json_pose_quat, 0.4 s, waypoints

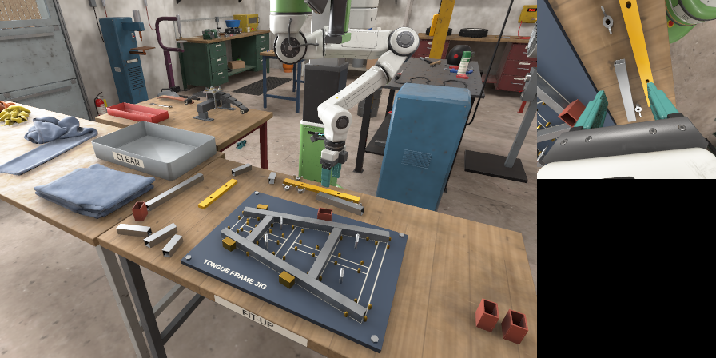R 441 224 97, 0 0 -100, -99 15 0, 70. Base. Camera 1398 492 658, -76 -42 -50, -47 88 -1
{"arm": {"position": [0.441, 0.224, 0.097], "rotation": [0.002, 0.653, -0.758, 0.000], "gripper": 0.070}, "base": [0.000, 0.000, 0.000]}

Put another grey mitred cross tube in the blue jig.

{"arm": {"position": [0.453, 0.259, 0.076], "gripper": 0.040}}
